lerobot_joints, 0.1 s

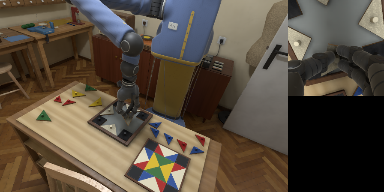R joints 101 27 -112 105 -72 5 16, 736 -83 88, 0 -1 -100, -87 49 0, 2, tips 0 -13 177, 15 10 177, -15 14 179. Torso joints 686. Base. Camera 1279 177 663, -76 -25 -60, -38 92 9
{"j1.pos": 101.5, "j2.pos": 26.8, "j3.pos": -111.9, "j4.pos": 104.7, "j5.pos": -71.8, "j6.pos": 5.3, "j7.pos": 16.0, "grip.pos": 1, "thumb_x.pos": 0.0, "thumb_y.pos": -12.9, "thumb_z.pos": 177.0, "index_x.pos": 15.2, "index_y.pos": 9.8, "index_z.pos": 177.2, "middle_x.pos": -15.2, "middle_y.pos": 13.5, "middle_z.pos": 179.0, "t1.pos": 686.5, "forward.pos": 0.0, "left.pos": 0.0, "turn_left.pos": 0.0}

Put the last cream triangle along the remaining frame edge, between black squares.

{"j1.pos": 101.6, "j2.pos": 23.6, "j3.pos": -112.8, "j4.pos": 104.0, "j5.pos": -69.9, "j6.pos": 5.8, "j7.pos": 29.5, "grip.pos": 0, "thumb_x.pos": 0.0, "thumb_y.pos": -9.5, "thumb_z.pos": 175.8, "index_x.pos": 15.2, "index_y.pos": 9.9, "index_z.pos": 177.2, "middle_x.pos": -15.2, "middle_y.pos": 8.9, "middle_z.pos": 177.5, "t1.pos": 684.6, "forward.pos": 0.0, "left.pos": 0.0, "turn_left.pos": 0.0}
